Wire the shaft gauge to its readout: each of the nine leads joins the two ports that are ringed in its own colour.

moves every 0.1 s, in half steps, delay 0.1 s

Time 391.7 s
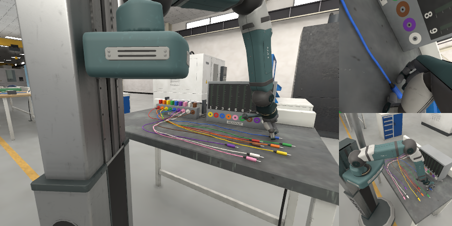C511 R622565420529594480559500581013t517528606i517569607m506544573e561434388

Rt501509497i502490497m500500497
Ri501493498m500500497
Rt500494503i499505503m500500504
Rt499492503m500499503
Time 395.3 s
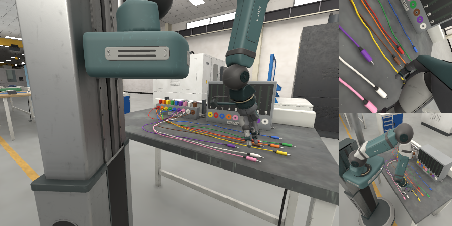C511 R571551376511594468567517573051t515501625i515592625m507543574e557407372

R465498463497506505500
R474498475498504503500
R488500486
R496500495
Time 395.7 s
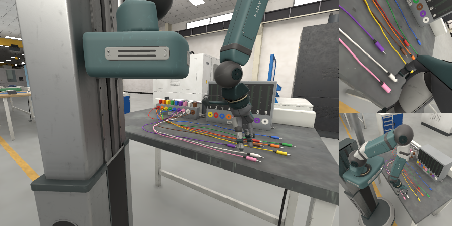C511 R562550368507594466569520569051t515501625i515592625m507543574e558407368

hold
hold
R501520498
R501540498
R502542501
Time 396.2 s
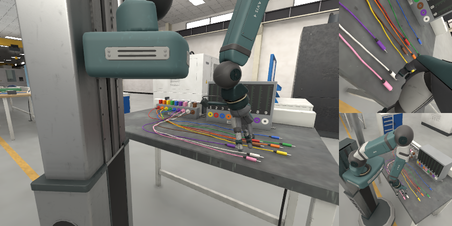C511 R561551367507594465569520569051t515501625i515592625m507543574e559409368

R505532503498498499500
R507518507498492496500
R509508511498490496500
R510504510497490498500
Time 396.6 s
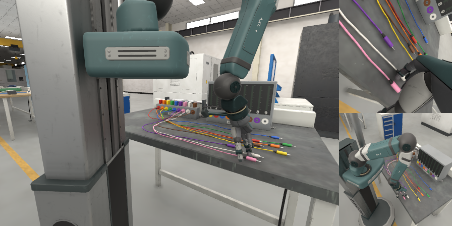C511 R563558368509593465568520571051t515501625i515591625m507543574e563417370

R512504511495488497500
R512504511495488497500i501505500
R512502511497490498500t500502499i501500496
R512502511498494496500t501508495i502490483
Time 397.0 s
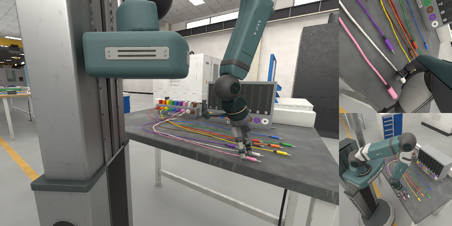C511 R565559370515592464562520576050t515501625i514589626m507543574e563417372

R512498511502496494500t500511487i501489483
R514494512503498492500t501512484i501490487
R516492516505498489500t500509487i501491496
R517492517505498486500t501511493i501490499
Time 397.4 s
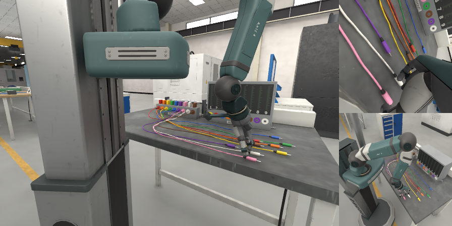C511 R568558373520591465560517578032t516513613i516577609m507543574e562418373

R521492519505496486500t501509497i501495499
R520492521506496487500t501510499i501495500
R516492519506498487500t499498499i500499499
R512494514504498491500t500499499i501496498m500500498
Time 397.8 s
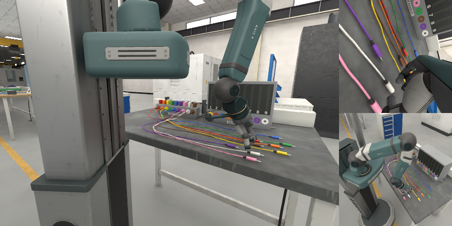C511 R573556377530590469560508580016t517525606i517569607m507543574e562419376

R512496511503498492500t501500500i500498500m500501500
R509496508505500493500t501503500m500500501
R507496507503500495500t501504500
Rt500502500i500498500m499500500
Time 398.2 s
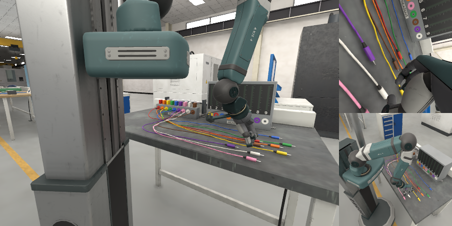C511 R575555380536589472560501580015t517525606i518566607m507544574e562420377

Rt500505499i501494498m500500497
Rt500501500i500498500m500501500
Ri500502501m500500501
R500502500
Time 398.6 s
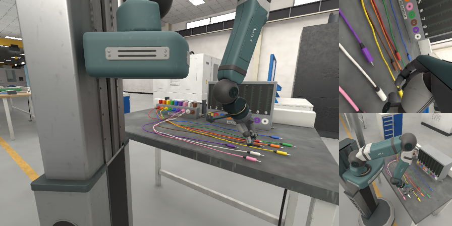C511 R576555381537589473559500580009t518529606i518562607m506543572e562420377

R501516496496498502500
R503530492493498507500
R505536493493498507500
R502536494495498504500
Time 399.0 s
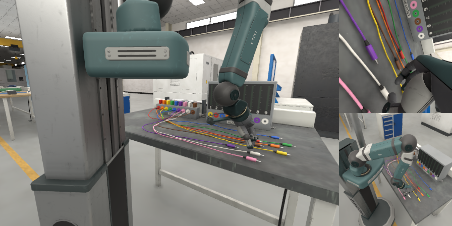C511 R576558380535589471559504581011t518528606i518565608m506543574e563423377

R500528497
R500518500499500502500t500505501i500495500
R500510500
R498508499t500504500
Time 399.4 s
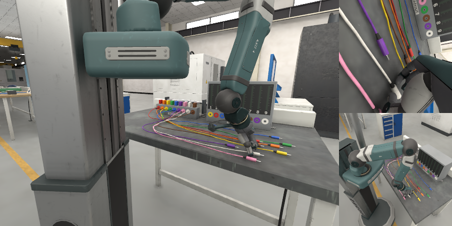C511 R577564379533589469558507581010t518529606i518565607m506543574e565428377

Rt500502500i500496501
Ri500496501
Rt500502500i500496501
Rt500503500i500495501
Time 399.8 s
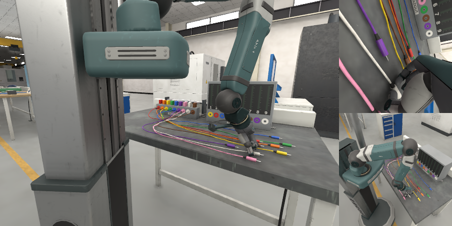C511 R577564379534589469558506581004t518533607i518561607m506543574e564428377

hold
Rt500503499i500495500
Rt500501498i500497499m500500499
Rt501505496i501494497m500500497
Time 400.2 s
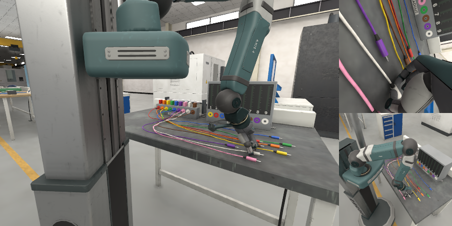C511 R577564380534589469558506581001t518535607i518559608m506543574e564428378

R496506495t501508495i502491495
R496496495m500500497
R498484496t501509496m500500497
R501476498t500507496i501492496m500500497
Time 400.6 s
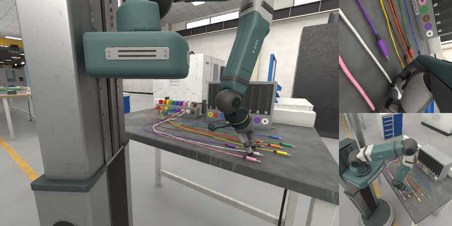C511 R576564379533589469558507581000t518535606i519558607m506543571e564428377

R501478498t500504498i500495498m500500497
R501488498t500503498i500496498m500500497
Rm500500497
Rm500500497
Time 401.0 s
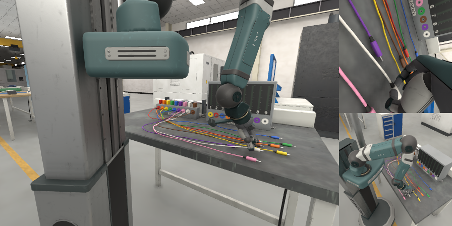C511 R576560379533589469558507581001t518535606i518558607m506543567e563423377

Ri501496498m500500497
R500496500
R500478503498498499500m500501499
R504458505496494499500
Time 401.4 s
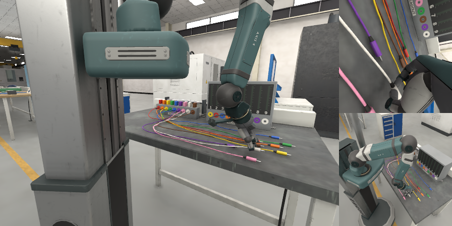C511 R576560379533589469558507581001t518535606i519558607m506543564e563423377

R511454515490486500500
R517462524486476500500
R523470530481472499500
R525478534480470501500
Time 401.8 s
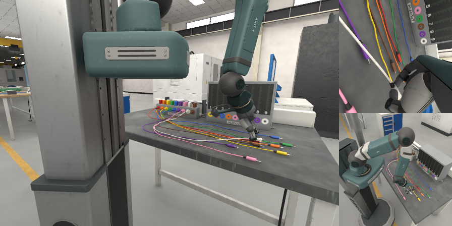C511 R579551382537587466549513586001t518535606i519558607m506544563e558412377

R524484536480470501500
R525486537481470499500
R525490537481470499500
R527494538481468499500
